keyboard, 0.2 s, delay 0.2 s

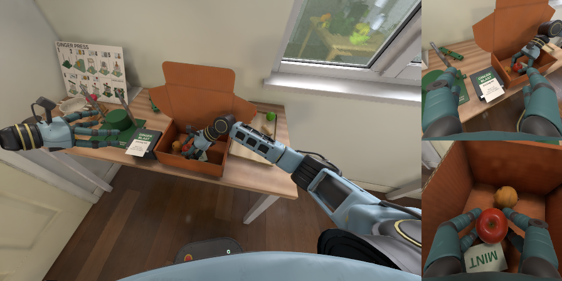R -99 531 367, -68 74 0, -1 0 100, 32, tips 19 -23 130, 19 25 131, -19 27 131, -19 -26 131. L -328 330 312, 55 50 67, 77 0 -64, 112, tips 19 66 131, 19 -66 131, -19 -66 131, -19 66 131. Base. Camera 566, 0 78 62, 100 0 0

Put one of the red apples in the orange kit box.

R> x15
